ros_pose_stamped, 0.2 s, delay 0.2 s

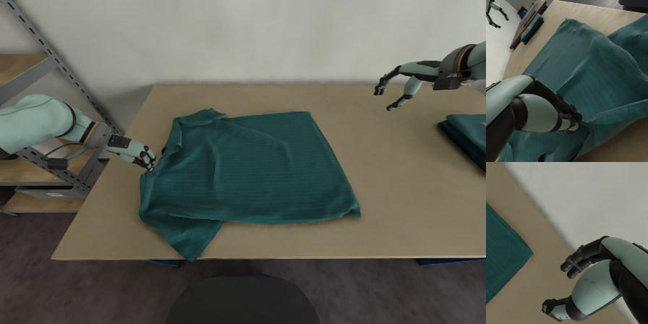R 576 -365 222, 17 3 -99, 97 17 17, 41, tips 13 13 104, 17 66 105, 4 66 105. L 458 266 85, 1 -8 -100, -9 99 -8, 0, tips 11 -38 105, 19 -44 106, 4 -36 103. Base. Head 0 40. Camera 200 0 461, 59 0 -81, 0 -100 0
right_pose: {position: {x: 0.5762, y: -0.3650, z: 0.2218}, orientation: {x: 0.641, y: 0.762, z: 0.067, w: 0.055}}
right_gripper: {position: 0.0408}
right_thumb: {thumb_x: 0.0129, thumb_y: 0.0125, thumb_z: 0.1043}
right_index: {index_x: 0.0175, index_y: 0.0659, index_z: 0.1050}
right_middle: {middle_x: 0.0037, middle_y: 0.0659, middle_z: 0.1052}
left_pose: {position: {x: 0.4582, y: 0.2663, z: 0.0851}, orientation: {x: -0.045, y: 0.998, z: -0.041, w: 0.004}}
left_gripper: {position: 0.0000}
left_thumb: {thumb_x: 0.0112, thumb_y: -0.0378, thumb_z: 0.1049}
left_index: {index_x: 0.0193, index_y: -0.0437, index_z: 0.1060}
left_middle: {middle_x: 0.0038, middle_y: -0.0363, middle_z: 0.1031}
base: {forward: 0.0000, left: 0.0000, turn_left: 0.000}
head: {pan: 0.000, tilt: 0.698}

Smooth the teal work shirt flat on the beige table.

right_pose: {position: {x: 0.5762, y: -0.3650, z: 0.2219}, orientation: {x: 0.642, y: 0.762, z: 0.067, w: 0.055}}
right_gripper: {position: 0.0401}
right_thumb: {thumb_x: 0.0133, thumb_y: 0.0135, thumb_z: 0.1039}
right_index: {index_x: 0.0174, index_y: 0.0663, index_z: 0.1055}
right_middle: {middle_x: 0.0031, middle_y: 0.0666, middle_z: 0.1055}
left_pose: {position: {x: 0.4574, y: 0.2828, z: 0.0833}, orientation: {x: -0.044, y: 0.997, z: -0.061, w: 0.003}}
left_thumb: {thumb_x: 0.0185, thumb_y: -0.0759, thumb_z: 0.0820}
left_index: {index_x: 0.0141, index_y: -0.0166, index_z: 0.0904}
left_middle: {middle_x: 0.0046, middle_y: -0.0290, middle_z: 0.0985}
